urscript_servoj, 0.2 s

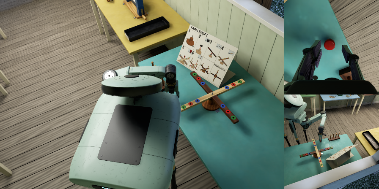R joints -55 103 76 136 70 90 -90, 531 -88 66, 0 0 -100, -13 99 0, 54. Torso joints 589. Base. Camera -476 -281 1317, 61 24 -75, 22 -97 -14
servoj([-0.9568, 1.8003, 1.3179, 2.3751, 1.2297, 1.5764, -1.5741])
rq_move(141)
set_torso([0.589])
set_base([0.000, 0.000, 0.0000])

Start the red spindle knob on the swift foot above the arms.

servoj([-0.9342, 1.7864, 1.3644, 2.3773, 1.2725, 1.5566, -1.5873])
set_base([0.000, 0.000, 0.0001])
